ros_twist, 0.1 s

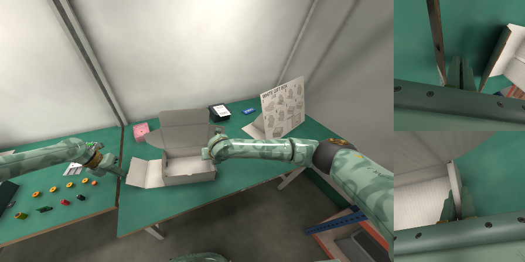R 512 -103 56, 46 3 -89, 5 -100 -1, 9. L 468 310 28, 0 -45 -89, 2 -89 45, 2. Base. Camera 152 -6 586, 71 -6 -70, -8 -100 0

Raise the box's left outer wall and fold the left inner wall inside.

right_twist: {linear: {x: 0.000, y: 0.000, z: 0.000}, angular: {x: 0.00, y: 0.00, z: 0.00}}
right_gripper: {position: 0.006}
left_twist: {linear: {x: 0.000, y: 0.000, z: 0.000}, angular: {x: 0.00, y: 0.00, z: 0.00}}
left_gripper: {position: 0.006}
cmd_vel: {linear: {x: 0.000, y: 0.000}, angular: {z: 0.00}}
